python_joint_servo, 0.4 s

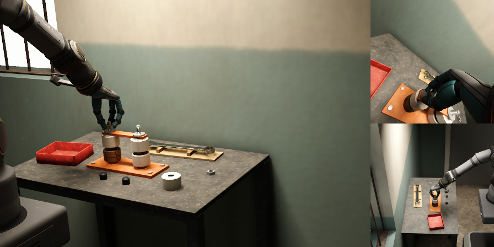R joints -34 12 -26 118 -28 20 48, 504 49 909, -1 0 -100, 97 -24 -1, 9, tips 14 28 104, 20 49 105, 5 51 105. Torso joints 493. Base. Camera -609 -860 1319, 82 50 -28, 51 -86 -6
arm.servo_j([-0.595, 0.204, -0.446, 2.056, -0.489, 0.353, 0.843])
arm.gripper.move(0.009)
arm.move_thumb(0.014, 0.028, 0.104)
arm.move_index(0.020, 0.049, 0.105)
arm.move_middle(0.005, 0.051, 0.105)
torso.move(0.493)
base.move(0.000, 0.000, 0.000)

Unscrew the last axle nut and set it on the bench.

arm.servo_j([0.210, 0.196, 0.228, 2.050, 0.450, 0.312, -0.695])
arm.gripper.move(0.000)
arm.move_thumb(0.012, 0.038, 0.100)
arm.move_index(0.020, 0.044, 0.104)
arm.move_middle(0.005, 0.046, 0.103)
